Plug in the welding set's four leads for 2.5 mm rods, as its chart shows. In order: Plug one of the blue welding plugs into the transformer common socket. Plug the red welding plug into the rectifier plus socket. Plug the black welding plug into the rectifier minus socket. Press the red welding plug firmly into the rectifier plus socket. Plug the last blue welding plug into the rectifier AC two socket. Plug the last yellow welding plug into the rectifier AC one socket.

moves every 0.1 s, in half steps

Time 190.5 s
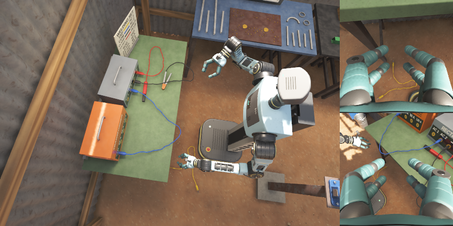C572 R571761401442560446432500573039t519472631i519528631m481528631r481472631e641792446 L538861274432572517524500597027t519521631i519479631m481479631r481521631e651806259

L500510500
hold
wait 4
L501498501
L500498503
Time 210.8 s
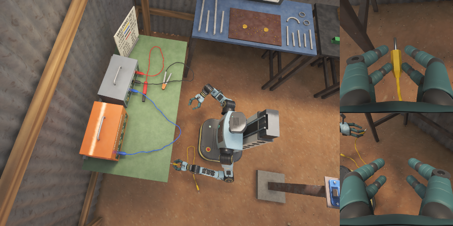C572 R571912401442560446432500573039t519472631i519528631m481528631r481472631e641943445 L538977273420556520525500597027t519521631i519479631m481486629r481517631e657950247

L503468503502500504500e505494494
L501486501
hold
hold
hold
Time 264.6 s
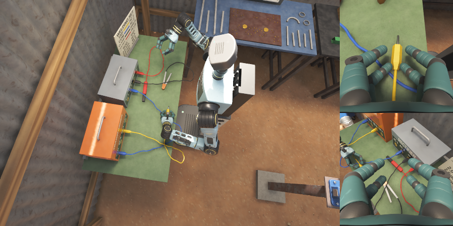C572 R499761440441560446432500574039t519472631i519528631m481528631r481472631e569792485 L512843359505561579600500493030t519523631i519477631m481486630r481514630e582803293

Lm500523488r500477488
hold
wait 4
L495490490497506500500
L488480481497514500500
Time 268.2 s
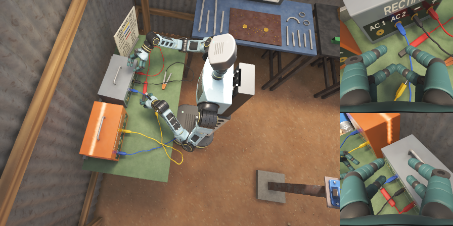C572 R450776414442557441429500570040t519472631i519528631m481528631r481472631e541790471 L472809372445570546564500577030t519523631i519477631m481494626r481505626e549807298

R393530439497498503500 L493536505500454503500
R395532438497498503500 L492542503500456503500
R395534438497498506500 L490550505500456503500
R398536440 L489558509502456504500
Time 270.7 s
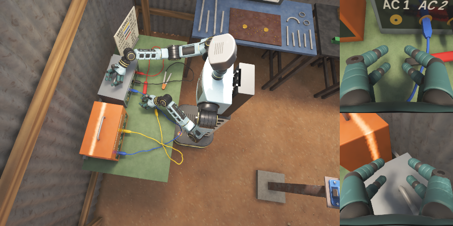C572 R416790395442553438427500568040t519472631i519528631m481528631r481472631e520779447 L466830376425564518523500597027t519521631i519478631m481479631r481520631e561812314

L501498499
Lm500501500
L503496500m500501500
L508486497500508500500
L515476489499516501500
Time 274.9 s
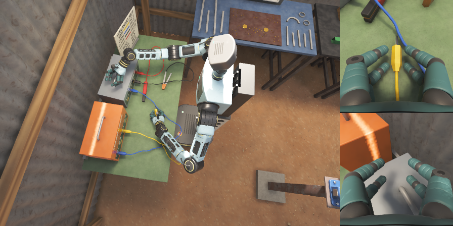C572 R416790395442553438427500568040t519472631i519528631m481528631r481472631e520779447 L491843359482561577597500523027t519522631i519478631m481479631r481522631e550781264

hold
Lr500492500
Lm500517497r500477492
Lm500518496r500481493
Lr500496501
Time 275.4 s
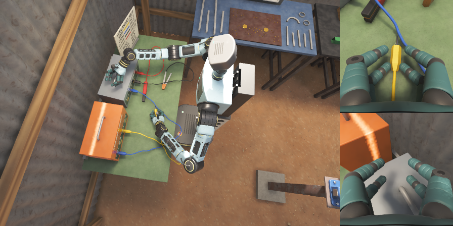C572 R416790395442553438427500568040t519472631i519528631m481528631r481472631e520779447 L491843359482562577597500523027t519522631i519478631m481483631r481513630e550781264

Lr500480489
Lm500514496r500476487
Lm500512496r500475486
Lm500514495r500478488
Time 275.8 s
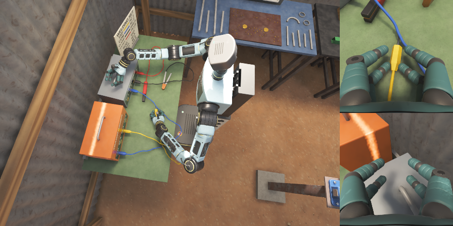C572 R416790395442553438427500568040t519472631i519528631m481528631r481472631e520779447 L491843359482562577597500523027t519522631i519478631m481481633r481510628e550781264

Lm500517494r500481490
Lr500483492
Lr500484492
hold
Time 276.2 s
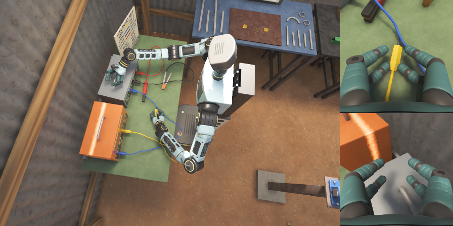C572 R416790395442553438427500568040t519472631i519528631m481528631r481472631e520779447 L491843359482562577597500523027t519522631i519478631m481481633r481510628e550781264

hold
L501498496
L501496490
L502494483
L503490479
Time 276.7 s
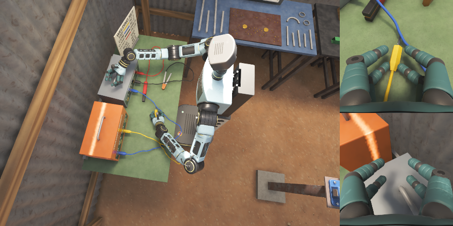C572 R416790395442553438427500568040t519472631i519528631m481528631r481472631e520779447 L491843357482562577597500523027t519522631i519478631m481480633r481509628e550779263

L503480484
L504470496
L502452513r500486493
L500438530
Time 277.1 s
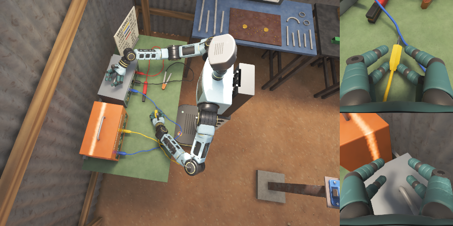C572 R416790395442553438427500568040t519472631i519528631m481528631r481472631e520779447 L492838356482562577597500523027t519522631i519478631m481480633r481508627e550775261

L501436547
L500442559
L501454571
L500462578500498500500
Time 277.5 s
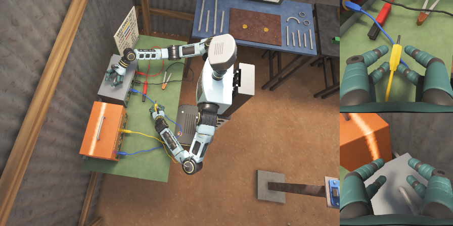C572 R416790395442553438427500568040t519472631i519528631m481528631r481472631e520779447 L491827365482562576597500523027t519522631i519478631m481480633r481508627e547778263

L500470581500496500500
L500478581500494500500
L500484584500492500500
L500490584499492501500
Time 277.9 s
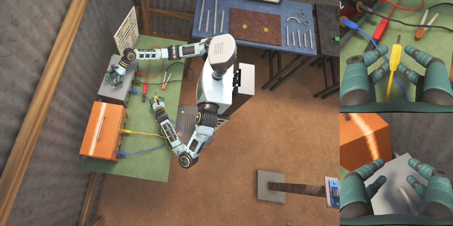C572 R416790395442553438427500568040t519472631i519528631m481528631r481472631e520779447 L491823380480562576596500526027t519522631i519478631m481480633r481508627e543789273

L500494572499492501500
L500498559499494501500
L501500544500494500500
L502502531e489516530
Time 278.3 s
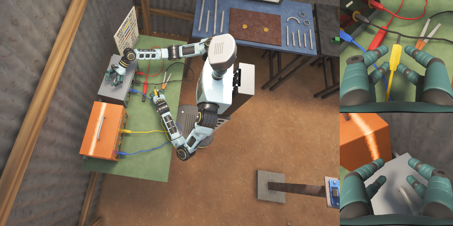C572 R416790395442553438427500568040t519472631i519528631m481528631r481472631e520779447 L490823391476563574595500531027t519522631i519478631m481480633r481508627e541798284

L502500518e491506516
hold
hold
hold
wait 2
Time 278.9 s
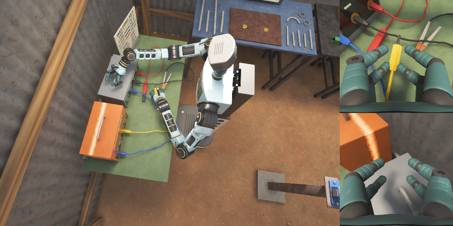C572 R416790395442553438427500568040t519472631i519528631m481528631r481472631e520779447 L490823394476562574595500531027t519522631i519478631m481480633r481508627e540798286

L501500499
hold
L501500499
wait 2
L498500496499492499500
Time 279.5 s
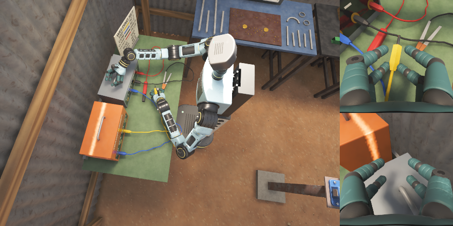C572 R416790395442553438427500568040t519472631i519528631m481528631r481472631e520779447 L490823393476562574595500531027t519522631i519478631m481480633r481508627e540798286

L494498489499486499500
L490498481500476500500
L487500475499470501500
L483502474499466501500
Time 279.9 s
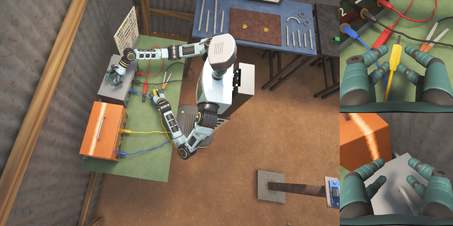C572 R416790395442553438427500568040t519472631i519528631m481528631r481472631e520779447 L489823391469563571591500541027t519522631i519478631m481480633r481508627e544800285

L482502475499464501500
L480502477500462500500
L480502477499462499500
L480502477499464499500
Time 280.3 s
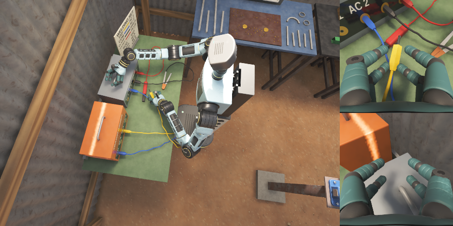C572 R416790395442553438427500568040t519472631i519528631m481528631r481472631e520779447 L484824385452563561578500562027t519522631i519478631m481480633r481508627e550803288

L481504480499464501500
L481504480499464501500
L479506481499464501500e523518537
L478506483499462499500e519518539
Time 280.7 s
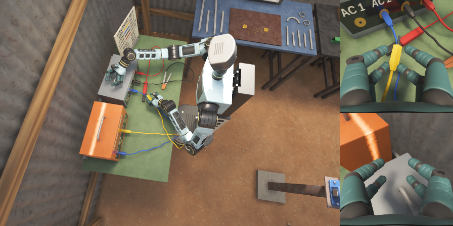C572 R416790395442553438427500568040t519472631i519528631m481528631r481472631e520779447 L480825381440564548563500578027t519522631i519478631m481480633r481508627e556806294

L476506484500462500500
L478506486500464500500
L478508486499464501500
L478508488497464500500
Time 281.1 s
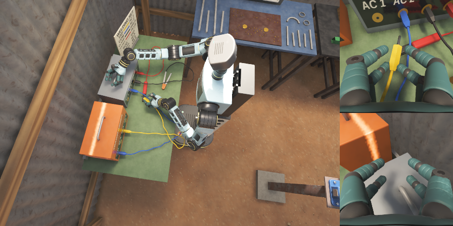C572 R416790395442553438427500568040t519472631i519528631m481528631r481472631e520779447 L475826378431564533543500590027t519522631i519478631m481480633r481508627e559809301

L478510488499464499500
L475510491500464500500
L475510491500464500500e497508551
L477510493499468501500
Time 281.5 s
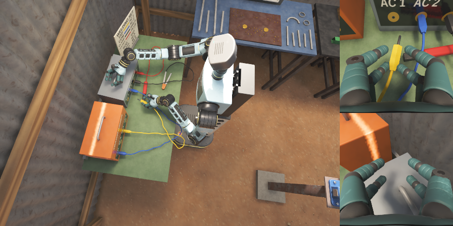C572 R416790395442553438427500568040t519472631i519528631m481528631r481472631e520779447 L470828376425564517522500598027t519522631i519478631m481480633r481508627e561811311

L481508497499474501500
L486508498500480500500
L489504501500486500500
L494502500500492500500
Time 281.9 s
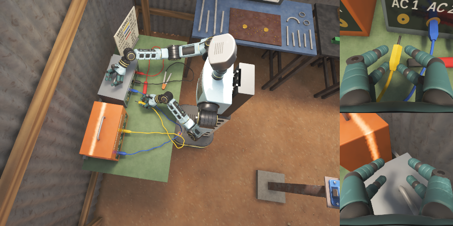C572 R416790395442553438427500568040t519472631i519528631m481528631r481472631e520779447 L467830375424564506508500600027t519522631i519478631m481480633r481508627e560812317

hold
L503500500500498500500
L503498500
hold
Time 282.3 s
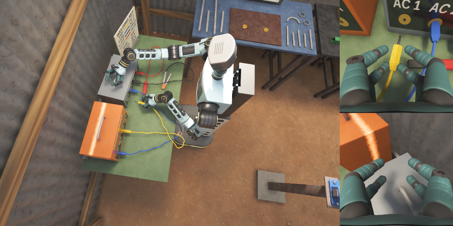C572 R416790395442553438427500568040t519472631i519528631m481528631r481472631e520779447 L466830375424564504506501600027t519522631i519478631m481480633r481508627e560812318

R503500500 L499498501
R503508500 L484498509501498501500
R501518501 L467498516500494503500
R501528501 L456500519
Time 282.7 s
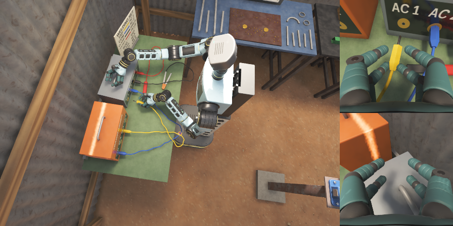C572 R416792395442553438427500568040t519472631i519528631m481528631r481472631e521780447 L462830377423564503504501600027t519522631i519478631m481480633r481508627e558812321

R501532501 L456500517500496503500
R503530500 L462498512
R504524498 L471498509e469496510
L476498506
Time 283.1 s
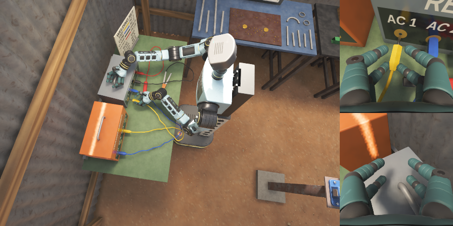C572 R416798395442553438427500568040t519472631i519528631m481528631r481472631e522781447 L455830379422563502503500600027t519522631i519478631m481480633r481508627e552811325

R501506499 L482498502
L489498501
hold
L500498500
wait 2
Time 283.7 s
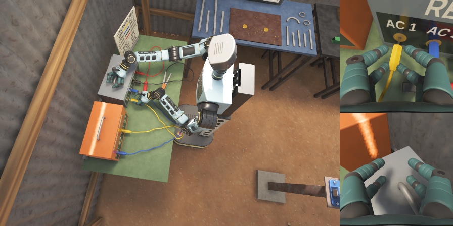C572 R416798395442553438427500568040t519472631i519528631m481528631r481472631e522782446 L453830380422563502503500600027t519522631i519478631m481480633r481508627e549811326

L493500502500502500500
R503498500 L486500504500506500500
L482500505500512500500
L483500504500520500500
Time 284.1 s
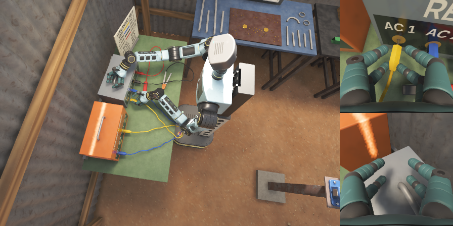C572 R416798395442553438427500568040t519472631i519528631m481528631r481472631e522782446 L451830380423563504506501600027t519522631i519479631m481480633r481507627e548810326

L480500504500524500500
L480502504501524501500
L486500504501516501500
hold
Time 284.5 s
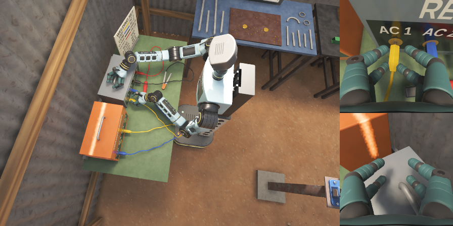C572 R417798395442553438427500568040t519472631i519528631m481528631r481472631e522781446 L449831381424564514519500598027t519522631i519478631m481480633r481507627e546810322

hold
hold
hold
hold
R497502503
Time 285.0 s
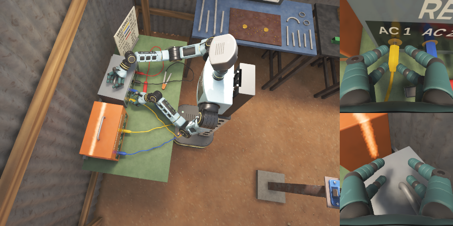C572 R417798395442553438427500568040t519472631i519528631m481528631r481472631e522781446 L449831381425564515519500598027t519522631i519478631m481479633r481507627e545810322

hold
hold
hold
R506502500 L486498504
R514504499 L481498507
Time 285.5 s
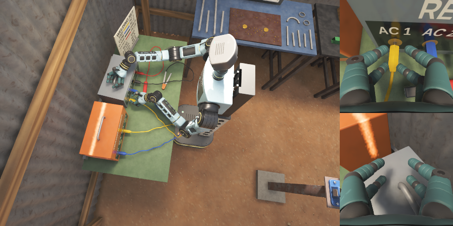C572 R416798395442553438427500568040t519472631i519528631m481528631r481472631e521781446 L449831381425564515519500598027t519522631i519478631m481479633r481507627e545810322

R517506499 L474498509
R517508499 L468498509
R510508498 L464500508
R508506500500500500500 L469502504500502503500
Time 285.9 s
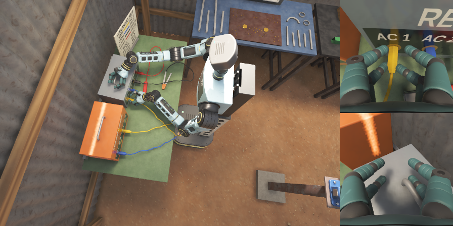C572 R419799395442553438427500568040t519472631i519528631m481531632r481472631e524784447 L446831382425564515520500598027t519522631i519478631m481478633r481505625e543809323

Rm500496499
Rm500493499
R497502500m500490499 L487500499
R492500503m500489498 L494500497
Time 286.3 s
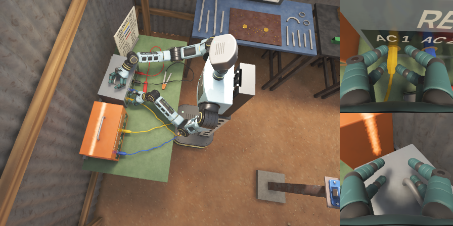C572 R419799395442553438426499568040t519472631i519528631m481534632r481472631e524784447 L446831382425565515520500598027t519522631i519478631m481477633r481505624e542809324

R483496504m500488498 L504500496e504500487
R480494504m500490498 L511498494
R485492502
Rm500502501
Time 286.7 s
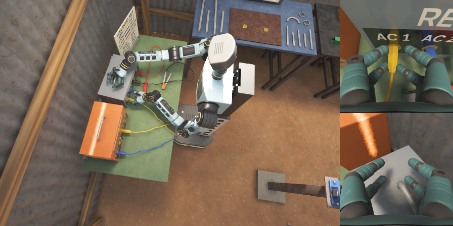C572 R416799396442553438427500568040t519472631i519528631m481523630r481472631e522781446 L446831382424564516520500598027t519522631i519478631m481478633r481506626e543809322

Rm500505501
Lr500487494
hold
hold
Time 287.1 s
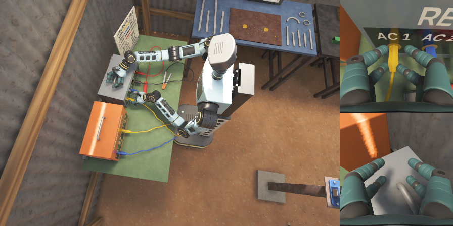C572 R416798396442553438427500568040t519472631i519528631m481527631r481472631e522781446 L447831382424563516520500598027t519522631i519478631m481479633r481507627e544809321

Lm500519493
R504498498
R507496495
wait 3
R503496500500498500500t500499500i500501500m500502500r500499500 Lm500518494r500487494
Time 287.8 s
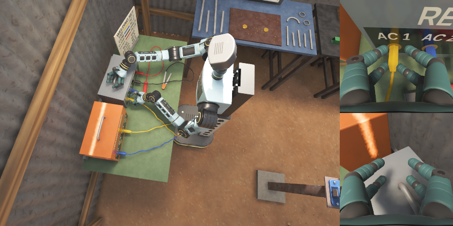C572 R416798395442553438427500568040t519472631i519528631m481527631r481472631e522782446 L447831382424563516520500598027t519522631i519478631m481479633r481507627e544809321

R500484494499492501500t500497500i500503500m500504500r500497500 L504500498m500509497r500494497
R495466488496484504500t500497500 Lm500499500r500501500
R491442484496476504500 L507500498t500503500i500497500m500497500r500502500
R489422485499468501500 L507496498t500505500i500495500m500496500r500504500
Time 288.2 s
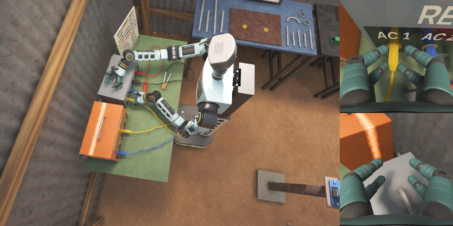C572 R415793393447551432421500562045t519469631i519530631m481531631r481470631e519777445 L447831381424563516520500598028t519522631i519478631m481477633r481509627e544809321

R491406492501466499500 L511482497t500511500i500489500m500486498r500517502
R499398499504468498500 L518466495t500507500i500493500m500490498r500519503
R510394507504476498500 L536452484500504497500i500495500m500494498r500516503
R521398513503482500500 L552442472498506496500m500500499r500510502
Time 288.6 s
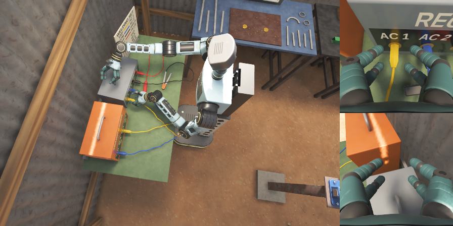C572 R414776393461552424411500545045t519469631i519531631m481531631r481469631e511759442 L450826380425564516521500598045t519531631i519470631m481467632r481525630e546810320

R528424514501484499500 L567432461498508496500e522504461
R529454510500482500500 L577424456498506496500r500503501e523504459
R524480503500484500500 L573430458499502499500r500502500e528502466
R516494501500486500500 L563444460500496503500e531502474
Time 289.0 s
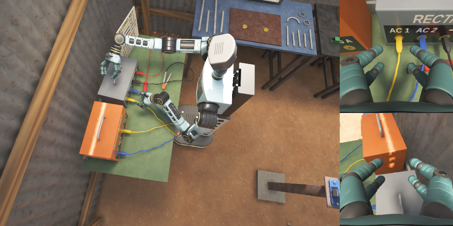C572 R419766394470553421407500536045t519469631i519531631m481531631r481469631e510753443 L463813373426565519525500597046t519531631i519469631m481468631r481530631e551811313

R510498501 L548460468502492504500r500501500e529502483
L536474475502492504500e522502487
L520486486e514500494
L511494494
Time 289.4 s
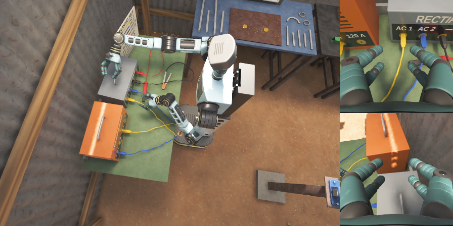C572 R419765394473553420405500532045t519469631i519531631m481531631r481469631e510751442 L469808368424563517521500598046t519531631i519469631m481468631r481531631e556811310

hold
hold
hold
hold
